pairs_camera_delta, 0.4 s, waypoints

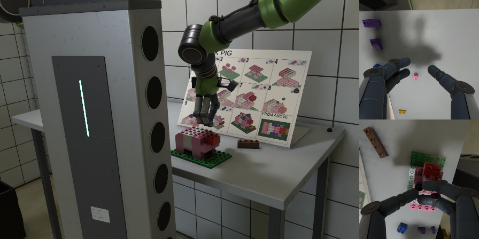R 81 13 925, 4 96 27, -47 26 -84, 1, tips 0 -9 129, 12 13 132, -12 4 128. L -208 -43 1144, 5 95 31, -71 -19 68, 32, tips 0 25 146, 12 -24 147, -12 -24 147. Base. Camera 1138, -6 -95 -31

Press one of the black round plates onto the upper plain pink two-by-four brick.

R: position x=+0 y=+9 z=+4 rotation rx=+0.1 ry=-0.3 rz=+0.0 grip=-1 thumb thumb_x=+0 thumb_y=+5 thumb_z=-3 index index_x=+0 index_y=-10 index_z=-6 middle middle_x=+0 middle_y=+0 middle_z=+0 | L: position x=+0 y=+0 z=+0 thumb thumb_x=+0 thumb_y=+0 thumb_z=+0 index index_x=+0 index_y=+0 index_z=+1 middle middle_x=+0 middle_y=+0 middle_z=+0
